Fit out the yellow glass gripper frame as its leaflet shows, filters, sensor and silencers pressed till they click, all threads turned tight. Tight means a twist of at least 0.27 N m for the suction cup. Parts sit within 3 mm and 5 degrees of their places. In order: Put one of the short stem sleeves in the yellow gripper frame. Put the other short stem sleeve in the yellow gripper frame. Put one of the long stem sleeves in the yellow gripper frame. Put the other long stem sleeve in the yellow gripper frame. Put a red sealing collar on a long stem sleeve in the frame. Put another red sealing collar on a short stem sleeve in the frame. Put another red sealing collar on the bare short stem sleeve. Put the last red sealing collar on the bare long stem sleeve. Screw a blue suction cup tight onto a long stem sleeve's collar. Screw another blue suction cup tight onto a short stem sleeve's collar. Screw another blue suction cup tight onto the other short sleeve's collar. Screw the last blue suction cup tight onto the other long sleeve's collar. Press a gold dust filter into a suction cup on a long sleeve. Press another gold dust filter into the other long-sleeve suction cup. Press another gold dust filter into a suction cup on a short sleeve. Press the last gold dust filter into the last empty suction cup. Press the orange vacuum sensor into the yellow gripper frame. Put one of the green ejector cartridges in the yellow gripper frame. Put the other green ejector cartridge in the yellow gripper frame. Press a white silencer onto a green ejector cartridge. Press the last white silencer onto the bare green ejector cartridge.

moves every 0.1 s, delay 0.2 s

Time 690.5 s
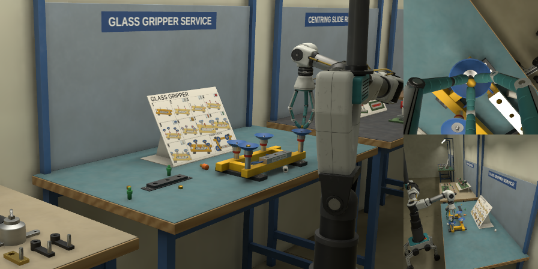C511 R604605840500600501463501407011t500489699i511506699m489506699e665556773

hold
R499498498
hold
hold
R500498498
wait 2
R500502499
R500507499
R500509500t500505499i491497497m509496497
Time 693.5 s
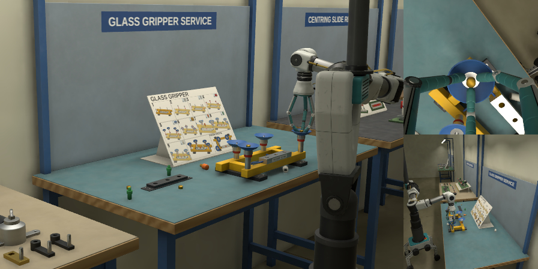C511 R604610840500600501463501407021t500483700i514509699m485509699e665556773

R500489498499500500500
R500486498t500505500i496498500m504498500
hold
Rt500505500i496498500m504498500
Rt500505500i496497500m504498500
R501498498t500505500m504498500
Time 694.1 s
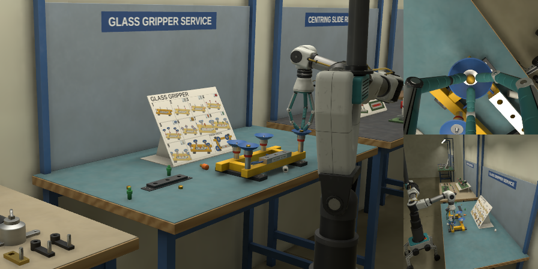C511 R603606840500600500463500407015t500486700i512508699m488507699e665555774

Rt500505500i497497500m504498500
Rt500505500i496498500m504498500
Rt500505500i496498500m504498500
Ri496498500m504497500
Rt500501500i499499500m501499500
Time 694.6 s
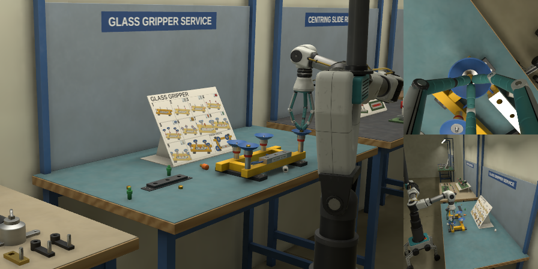C511 R604606840500600500463500407002t500494700i507504699m493504699e665555774

R500501499t500506498i494496498m506496498
R500504499m506496497
R500508498i494496497
R501511498t500509497i490494496m509494496
R501512498
R501512498
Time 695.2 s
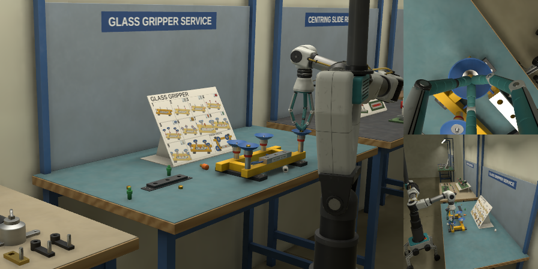C511 R604607840500600500463500407000t500495700i506504700m495504700e665555774

hold
hold
R500501498e498503501
R499490497
R493475492e496491504
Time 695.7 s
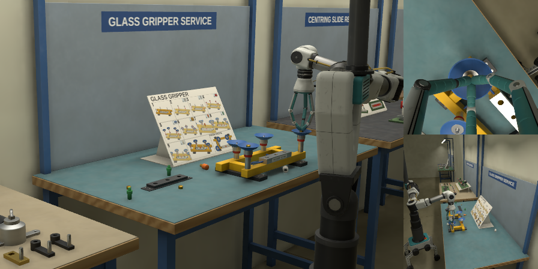C511 R604607840500600501463501407000t500496699i505504699m495504699e665555773

R485462485i491494496m509494496e494484506
R471466473t500509496i489493495m510493495e492483507
R458480463t500510496m511493495
R451494457t500504498i494496497m505496497
R449501456t500492499i505502499m495502499
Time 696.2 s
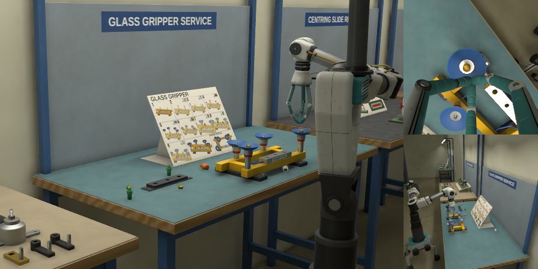C511 R599598837500600500463500407000t500496700i505504700m495504699e663552775

R449504455t500485500i511506500m488506500
R449505455t500486501i512506501m488506501
R449505455t500491501i508505501
R449504456
R449504456
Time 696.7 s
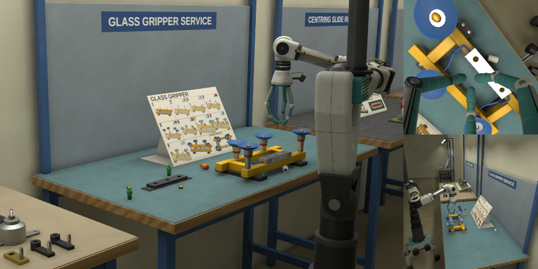C511 R577598819501600500463501407020t500483699i514508699m486509699e657547779

R449504456
R449505455
R449504455
R449504455
R449504455e455486509
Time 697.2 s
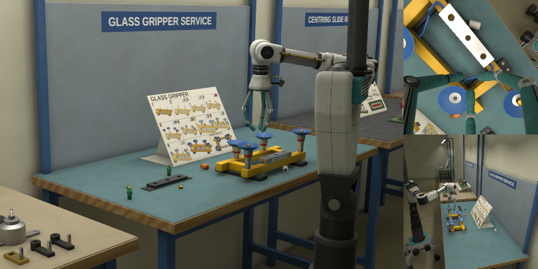C511 R554600800501600500463500407027t500480700i517510700m483510700e643541785

R449505455e453483507
R449504456500499501500e451485506
R449504456e448487503
R449504456e445487500
R449505456
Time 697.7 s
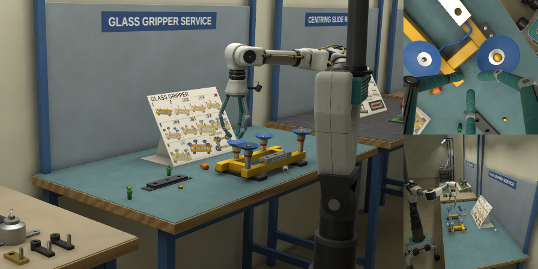C511 R531603782501600500463500407027t500480700i517510700m483510700e622534790

R450504456
R450504455
R450505455
R450508456e443496485
R451514457e446499483
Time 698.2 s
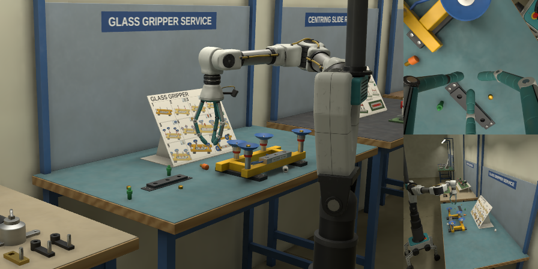C511 R508605764501600500464500407027t500480700i517510700m483510700e596529789

R457526462e451507483
R465539468e459515485
R478548479e471521489
R488551489e484525495
R497545496e494522499
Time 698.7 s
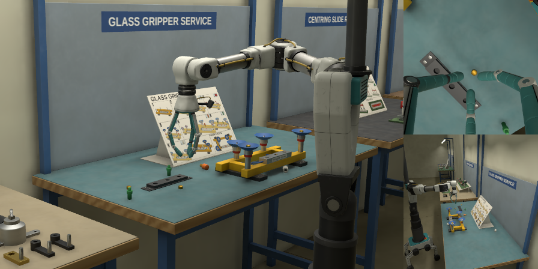C511 R488614747501600500464500407027t500480700i517510700m483510700e572530782

R500535499
R501519499
R501509498
hold
hold
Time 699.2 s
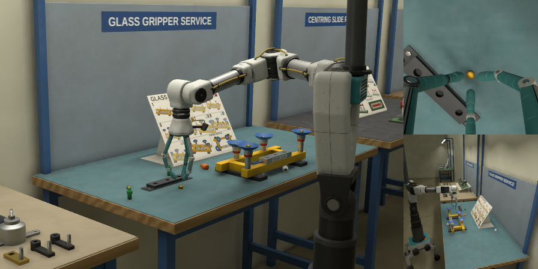C511 R485632745500600500464500407027t500480700i517510700m483510700e567538780

hold
R500507499
R500514499
R500519499
R501518499500501500500
R501512499
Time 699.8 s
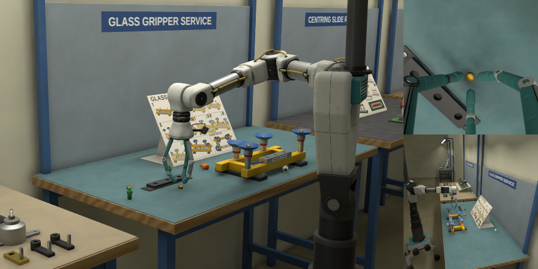C511 R485635745500600500464500407027t500480700i517510700m483510700e566539780

hold
hold
Rt500504500i497498500m503499500
Rt500506500i495497500m505498500
hold
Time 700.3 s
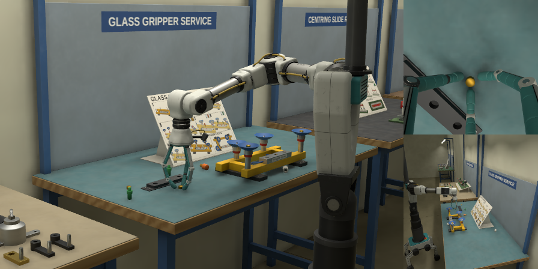C511 R485640745500600500463500407027t500480700i517510700m483510700e566542780

Rt500506500i495497500m504497500
Rt500506500i496497500m504497500
Rt500506500i496497500m504497500
Rt500503499i496498499m504498499
Rt500506497i491495496m509495496
